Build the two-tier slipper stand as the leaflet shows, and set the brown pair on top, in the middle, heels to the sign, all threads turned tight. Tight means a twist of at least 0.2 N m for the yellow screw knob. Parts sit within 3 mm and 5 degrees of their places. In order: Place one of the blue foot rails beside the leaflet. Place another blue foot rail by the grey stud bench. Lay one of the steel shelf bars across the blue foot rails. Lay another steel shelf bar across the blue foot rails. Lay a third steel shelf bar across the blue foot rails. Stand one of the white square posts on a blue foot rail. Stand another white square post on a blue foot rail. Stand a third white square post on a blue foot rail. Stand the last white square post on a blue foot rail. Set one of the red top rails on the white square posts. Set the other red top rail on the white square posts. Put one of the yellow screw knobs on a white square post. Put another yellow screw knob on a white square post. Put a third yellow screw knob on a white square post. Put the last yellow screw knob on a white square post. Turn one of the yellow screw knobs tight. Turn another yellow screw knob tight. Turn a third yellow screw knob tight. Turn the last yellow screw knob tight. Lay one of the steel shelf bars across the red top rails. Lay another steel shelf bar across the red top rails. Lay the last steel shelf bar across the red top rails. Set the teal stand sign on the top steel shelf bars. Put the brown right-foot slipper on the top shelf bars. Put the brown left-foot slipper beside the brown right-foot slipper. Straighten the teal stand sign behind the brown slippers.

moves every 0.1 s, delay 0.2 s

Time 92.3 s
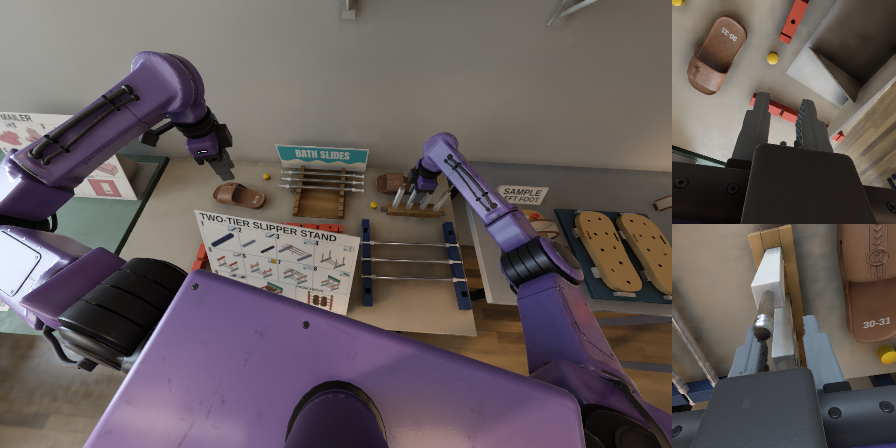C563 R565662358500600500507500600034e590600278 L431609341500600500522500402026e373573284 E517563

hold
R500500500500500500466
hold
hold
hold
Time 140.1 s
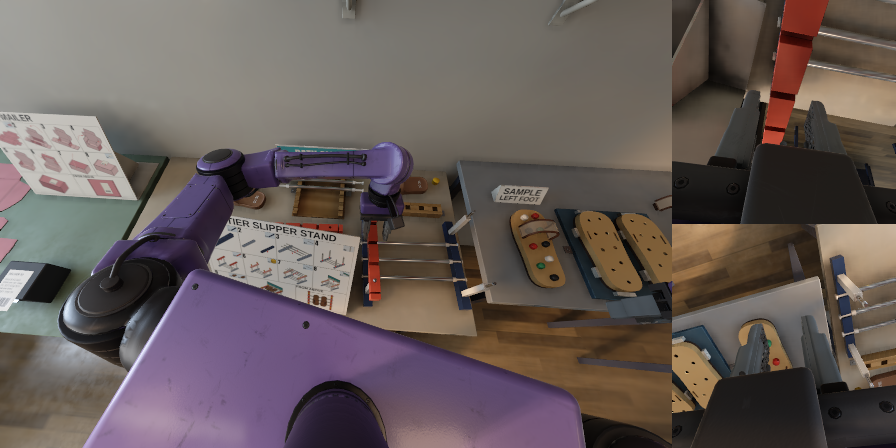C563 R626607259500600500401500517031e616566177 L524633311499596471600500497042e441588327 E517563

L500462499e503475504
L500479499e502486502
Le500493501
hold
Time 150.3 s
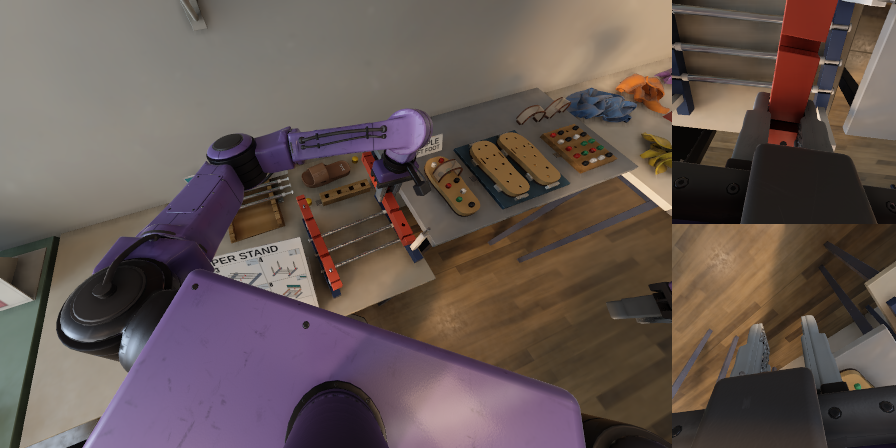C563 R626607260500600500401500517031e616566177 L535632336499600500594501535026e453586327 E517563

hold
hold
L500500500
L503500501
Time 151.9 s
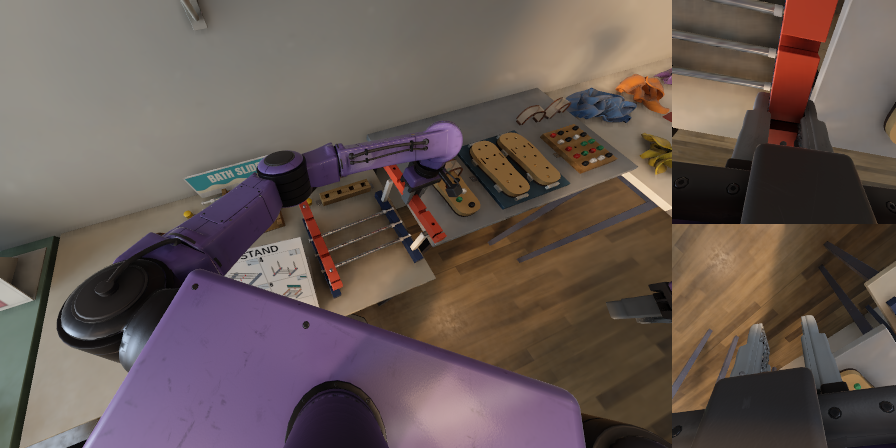C563 R626607259500600500401500517031e616566177 L553642343500600500592500539026e473588319 E517563

hold
hold
hold
L500504500
L500510500
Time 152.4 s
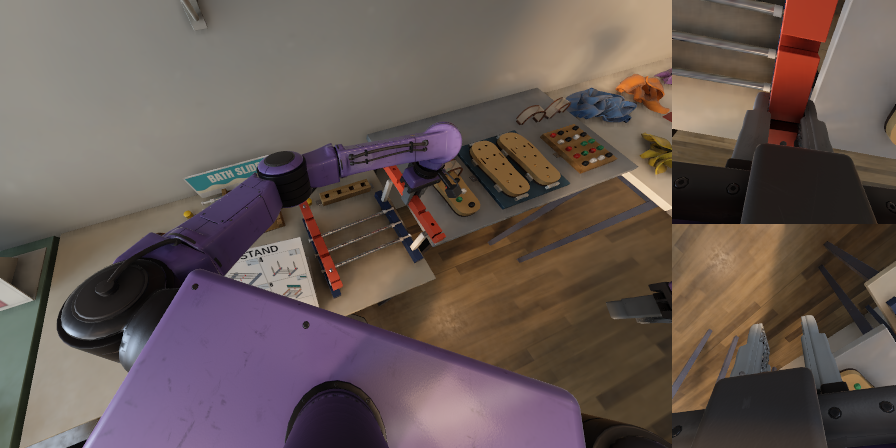C563 R626607260500600500401500517031e616566177 L553642343500600500592500539026e473588319 E517563

L500515500
L499517500
L500516500
L499514500
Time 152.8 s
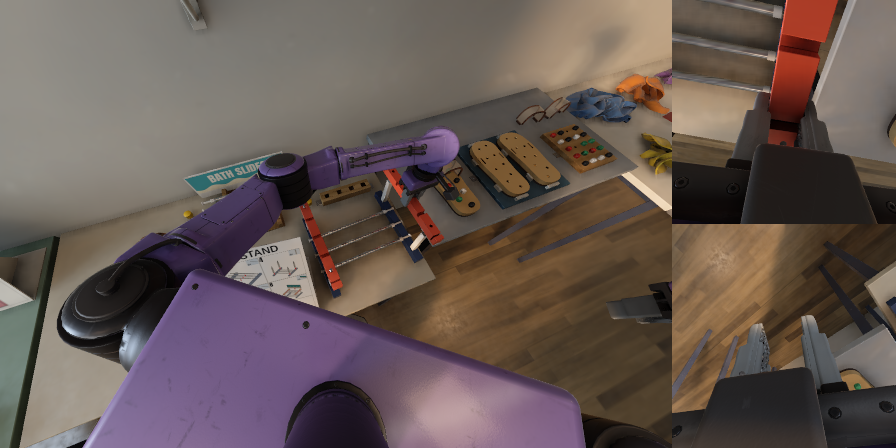C563 R626607260500600500401500517031e616566177 L553647343500600500592500539026e473590319 E517563

L500509499
hold
hold
hold
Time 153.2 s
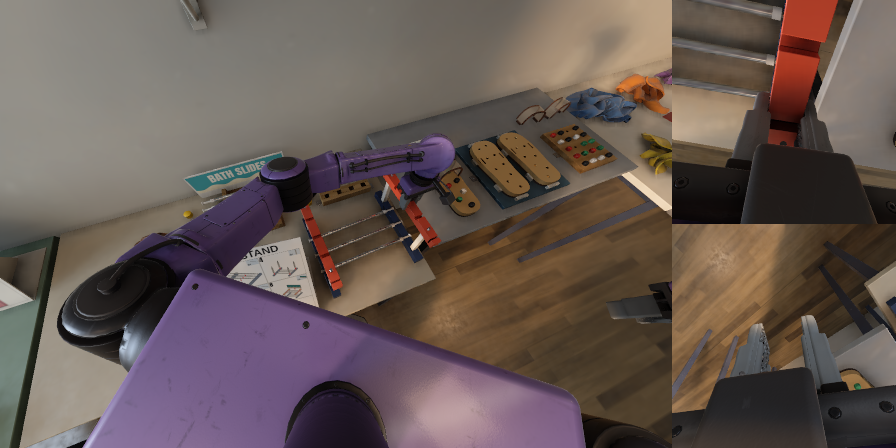C563 R626607260500600500401500517031e616566178 L553650343500600500592500539026e473591318 E517563

hold
L500501501500500500516
hold
hold
hold
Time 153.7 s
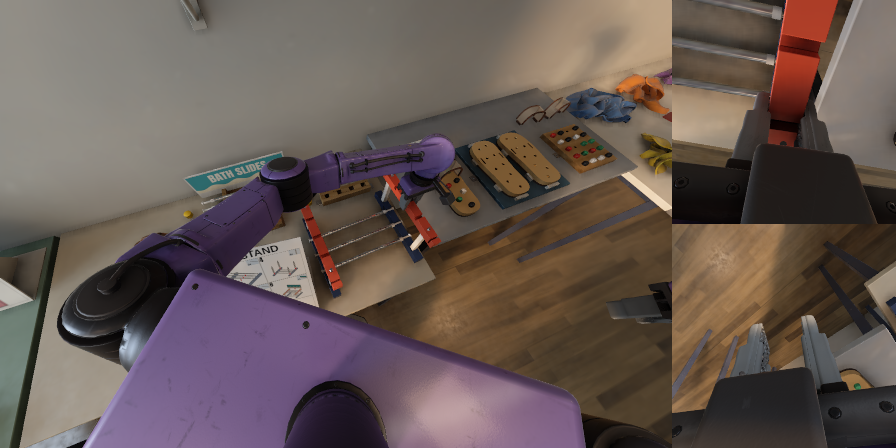C563 R626607260500600500401500517031e616566178 L553650343500600500592500539042e473591318 E517563

L499494500e499501500
L499482499e497497502
L493470504499501500500e493490507
L482462511498504499500e482487513
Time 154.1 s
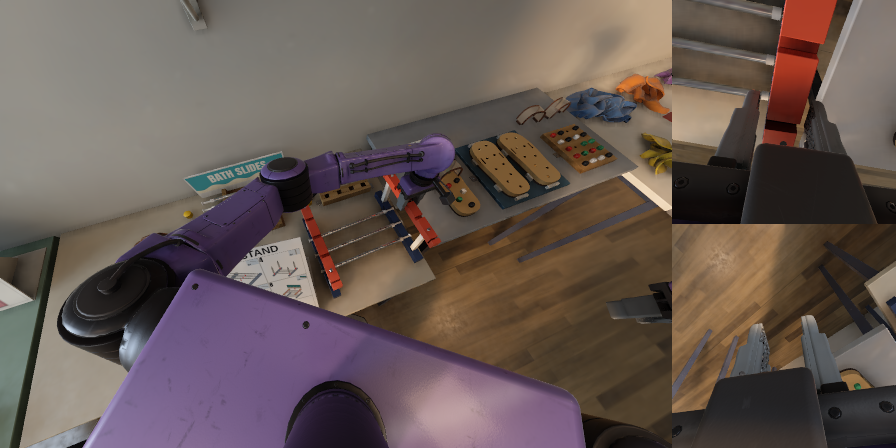C563 R626607260500600500401500517031e616566177 L553648343500600500592500539042e473591318 E517563

L467463519497507499500e469488517
L454472526496509498500e459494518
L444482530495509498500e453499516
L438491531494509499500e450503512
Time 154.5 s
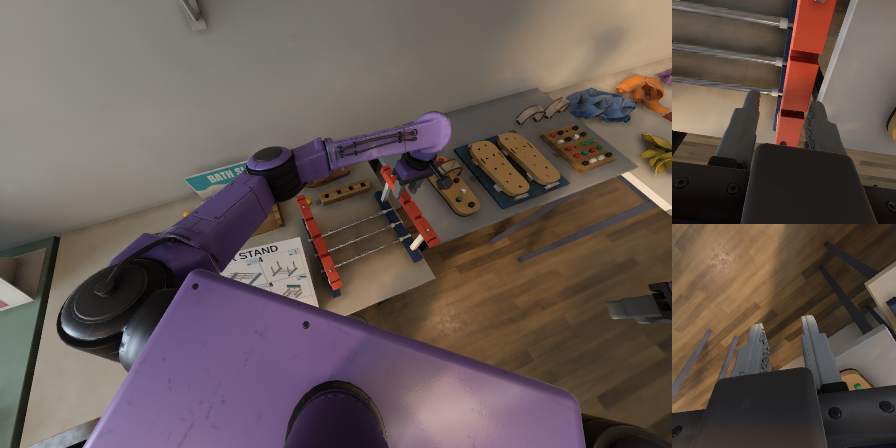C563 R626607260500600500401500517031e616566178 L544636348501600498594500533042e464587324 E517563

L436496530494510499504e450503509
L435499528495510499500e451503506
L434502525495510499500e452503503
L433503523495510500500e454505499
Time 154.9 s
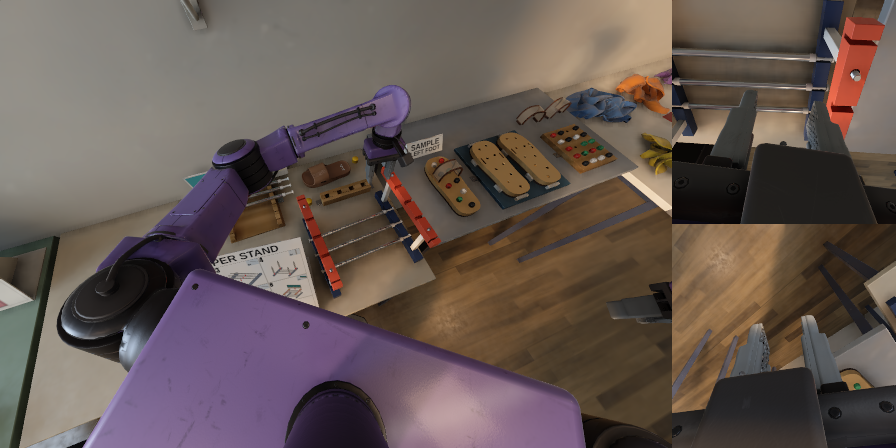C563 R626607259500600500401500517031e616566177 L523634358503600491598499522046e447588327 E517563

L432506520494510500500e456505496
L431507517494510500500e457505494
L431508514495510500500e457503492
L431509510495510500500e458504490
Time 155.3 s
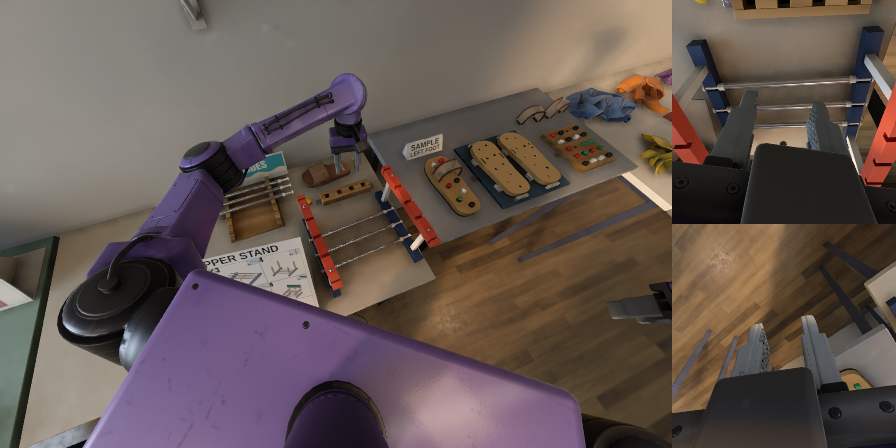C563 R626607260500600500401500517031e616566177 L497636366502599484600499509046e431590326 E517563

L430510507495510501500e459503488
L430511503495509501500e460503486
L430512499494509501500e460500484
L430513495494510501500e460500481
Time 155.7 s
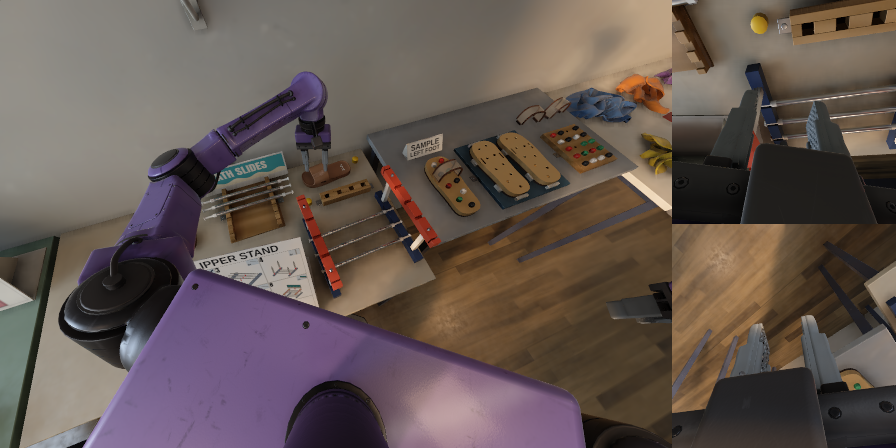C563 R626607260500600500401500517031e616566177 L476639369500598479600500499046e416591322 E517563

L431514491495509501500e460500478
L432514487497506501500e458500474
L433514483498503500500e457499470
L434516479
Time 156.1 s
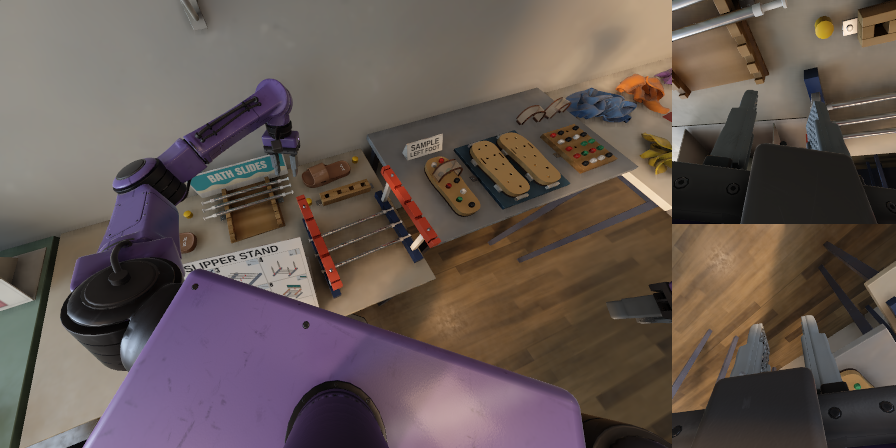C563 R626607259500600500401500517031e616566177 L453643366497596474599500488046e402591315 E517563

L436516475
L438517472e459480464
L440517468
L441517465
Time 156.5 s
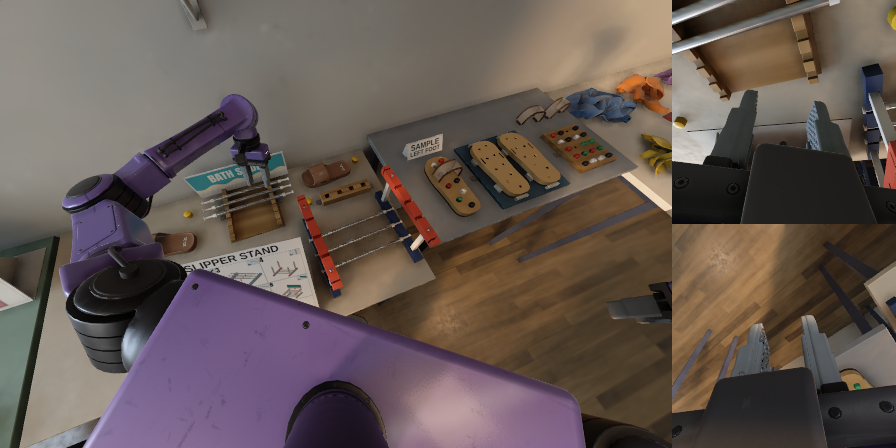C563 R626607260500600500401500517031e616566177 L428650357497596473599500487046e387588303 E517563

L443517462
L445517460
L447518457
L449518455
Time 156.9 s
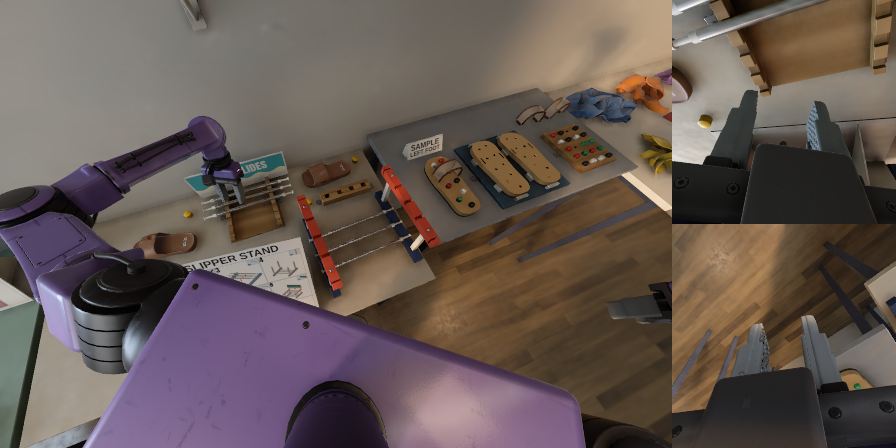C563 R626607260500600500401500517031e616566177 L408656344497596473599500487046e376577289 E517563

L451518453
L453518451
L455519449
L457519448e498469476
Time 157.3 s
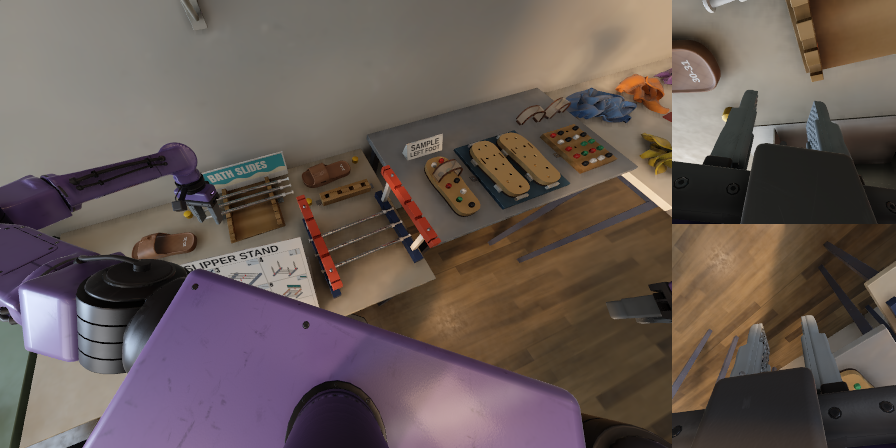C563 R626607260500600500401500517031e616566177 L393662330497596473599500487046e371565278 E517563

L459521447e500472480
L460522447
L467525452
L475528462
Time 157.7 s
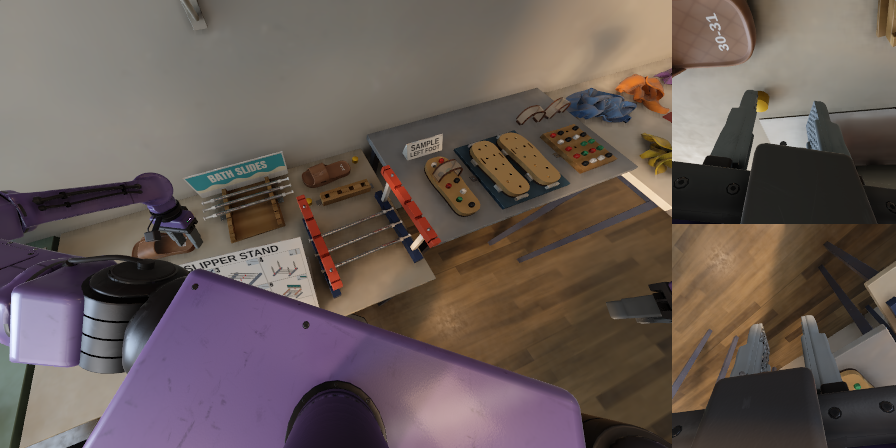C563 R626607260500600500401500517031e616566177 L377670310497596473599500487046e370555270 E517563

L485525475
L493516487
hold
L500501499500500501500
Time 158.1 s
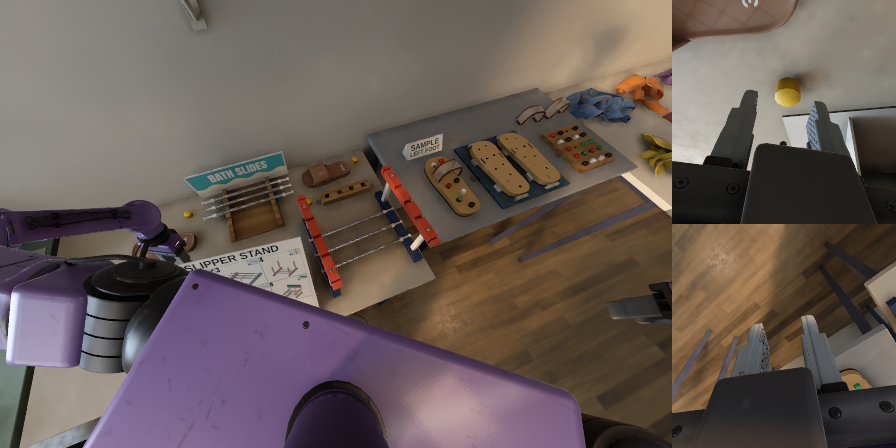C563 R626607260500600500401500517031e617566177 L372678301497596473599499487046e370555269 E517563

hold
hold
hold
L503508496
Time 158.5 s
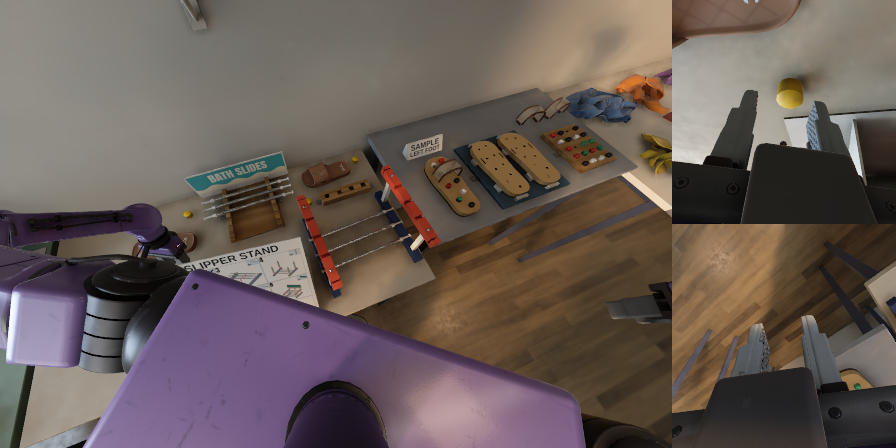C563 R626607260500600500401500517031e616566178 L372678301496596473599500488046e370555269 E517563

L505515493
L505520492
L502519494
L500513496
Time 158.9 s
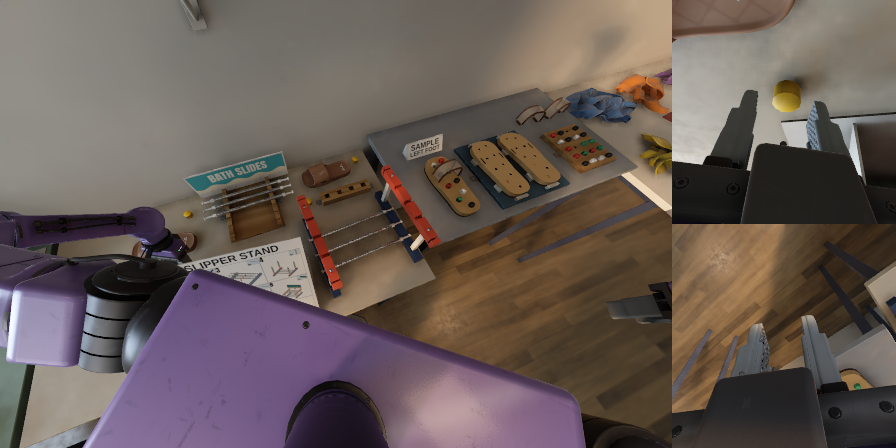C563 R626607260500600500401500517031e616566177 L373682299496596473599500487046e370557270 E517563

L500506498
hold
hold
L500500500500500500466
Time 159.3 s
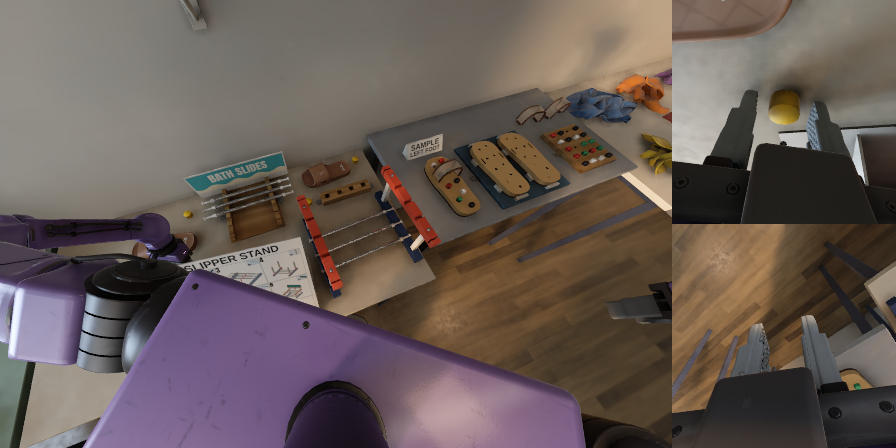C563 R626607260500600500401500517031e616566177 L373685299496596473599500488046e370559272 E517563

hold
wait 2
L500498500
L500489501
L501478504500501500500
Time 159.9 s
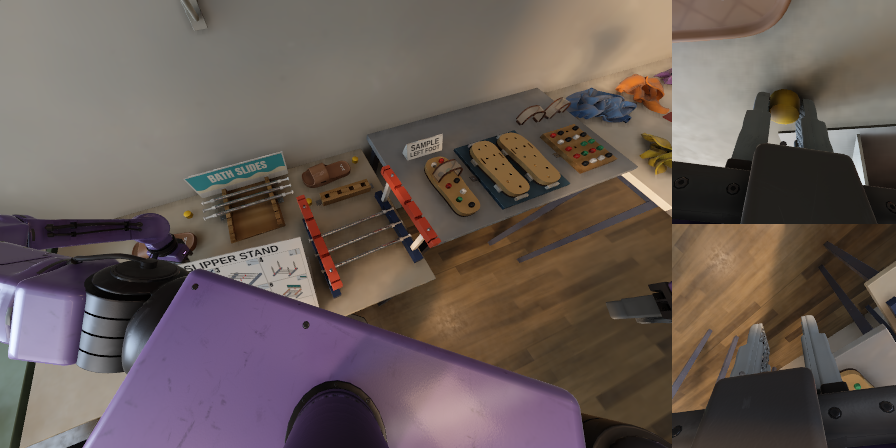C563 R626607260500600500401500517031e616566177 L373685299496596473599500487026e370559272 E517563

L505467516500503500500
L508460530500505500500
L513460543500507500500
L516464552500508500500e501504509
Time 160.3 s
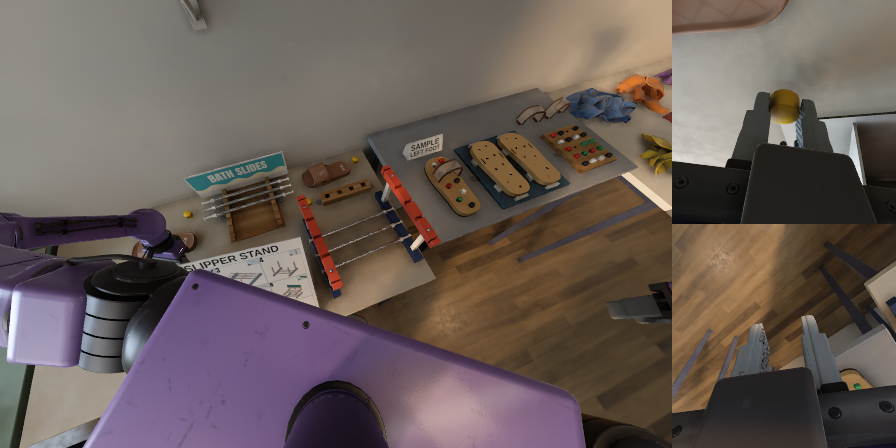C563 R626607260500600500401500517031e616566178 L374677302496596473599500486026e370555268 E517563

L519469556499509500500
L521472558499510500500
L524474558500511500500
L527475558500512500500
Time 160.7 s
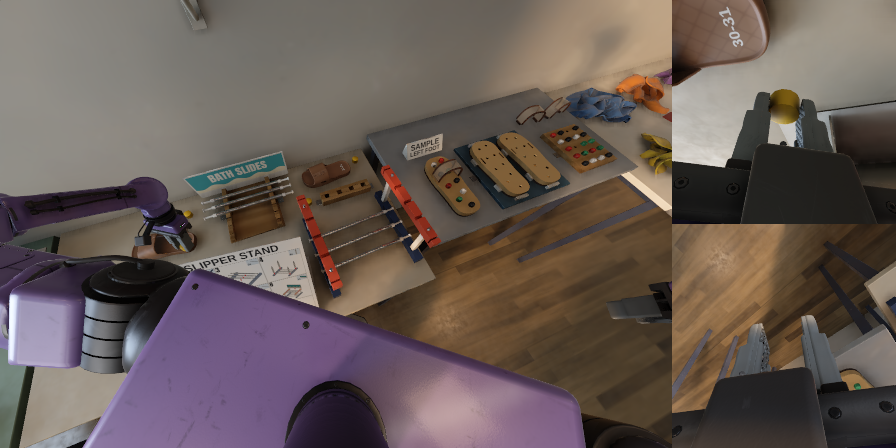C563 R626607260500600500401500517031e616566177 L381663321493596473597500475026e370558272 E517563

L530476556501513500500
L534477554500513500500
L538478551500514500500
L542478547500515500500
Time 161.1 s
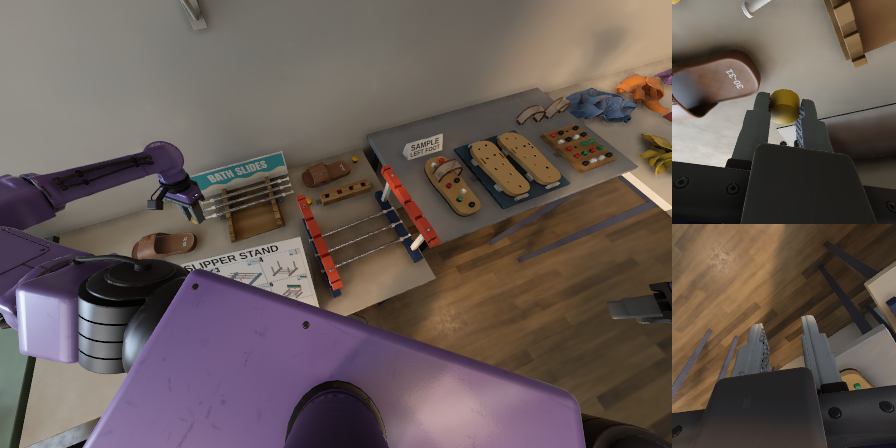C563 R626607260500600500401500517031e616566178 L389656339490596474593500462026e372569282 E517563

L547478541501516500500
L552478535501516500500
L557479527501517500500
L561480519500517500500
